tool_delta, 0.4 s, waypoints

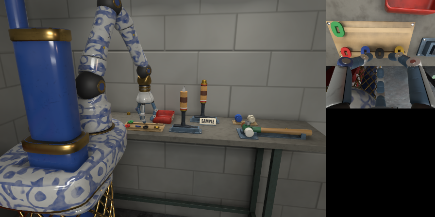R -93 367 1066, 1 100 0, 77 -1 -63, 43, tips 0 -30 146, 25 15 147, -26 14 147. Base. Camera 431, 0 28 96, 100 1 0

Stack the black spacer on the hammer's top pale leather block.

R498497536500500501499t500500500i500500500m500500500 B500500500
